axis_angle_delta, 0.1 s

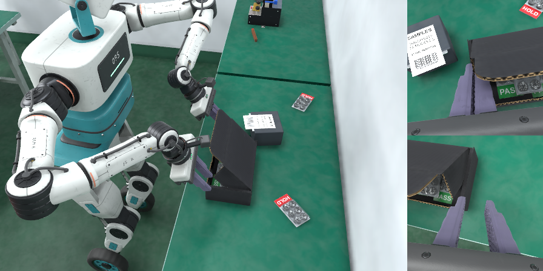R 485 -211 169, 37 25 -90, 12 -97 -22, 32. L 504 59 139, 67 4 -74, 4 -100 -2, 2. Base. Camera 628 -815 1004, -17 67 -72, 97 24 0

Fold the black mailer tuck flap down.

right position: -0.1 -0.4 0.3; rotation: 0.57 0.81 0.16 15.4
left position: 0.0 0.0 0.0; rotation: -0.10 -0.98 0.16 0.2; gripper: 0.0
base: 0.0 0.0 0.0
